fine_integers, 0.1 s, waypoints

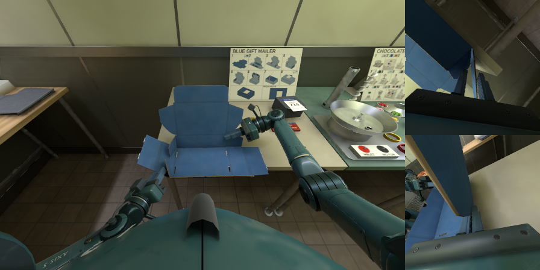R 546 -107 59, -10 92 -39, 98 1 -22, 2. L 378 155 47, 93 -18 -32, 0 86 -51, 24. Base. Head 0 46. Camera 109 0 515, 70 0 -72, 0 -100 0
54614,-10736,5884,-15507,-13549,-7873,235,37756,15527,4741,-3581,18962,-5175,2393,0,0,0,-5,7978

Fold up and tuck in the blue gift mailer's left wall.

54528,-10706,5340,-15626,-13577,-7895,0,36040,19318,4797,-4949,18020,-6809,2093,25,45,-7,-27,7900
